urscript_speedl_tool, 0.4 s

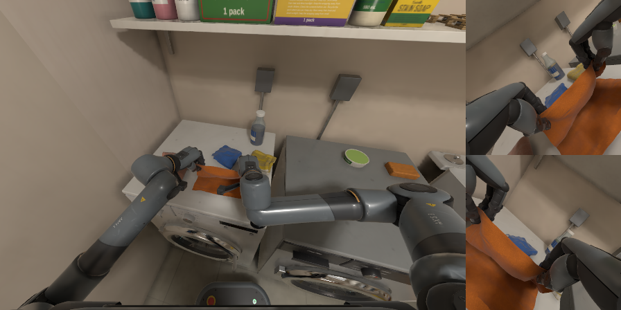R 42 480 371, 1 94 35, 2 -35 94, 0, tips 16 40 123, 24 49 125, 6 49 125, -13 48 121. L -131 477 399, 17 94 30, -45 34 -82, 0, tips 16 -38 124, 24 -52 125, 6 -51 125, -13 -47 121. Base. Head 0 46. Camera 1415, 0 72 70, 100 0 0

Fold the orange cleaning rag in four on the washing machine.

speedl(in_tool([0.002, -0.018, 0.008, -0.08, 0.00, 0.00]), a=5) # right
rq_move(255) # right
set_thumb([0.000, 0.000, 0.000]) # right
set_index([0.000, 0.000, 0.000]) # right
set_middle([0.000, 0.000, 0.000]) # right
set_ring([0.000, 0.000, 0.000]) # right
speedl(in_tool([0.007, 0.021, 0.007, 0.08, 0.01, 0.00]), a=5) # left
rq_move(255) # left
set_thumb([0.000, 0.000, 0.000]) # left
set_index([0.000, 0.000, 0.000]) # left
set_middle([0.000, 0.000, 0.000]) # left
set_ring([0.000, 0.000, 0.000]) # left
set_base([0.000, 0.000, 0.000])
set_head([0.00, 0.00])
